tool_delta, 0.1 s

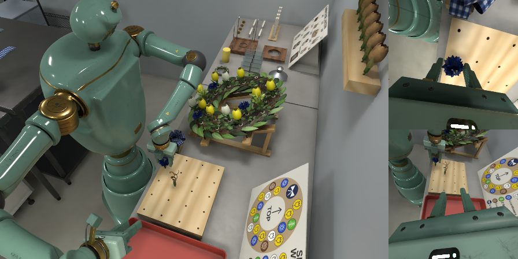R -183 717 285, 40 57 72, 90 -39 -20, 34. L -137 919 639, 0 100 0, 94 0 -34, 49. Base. Camera 971, -1 75 67, 100 1 0

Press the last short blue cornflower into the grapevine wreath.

R500500500 L500500498500500500497
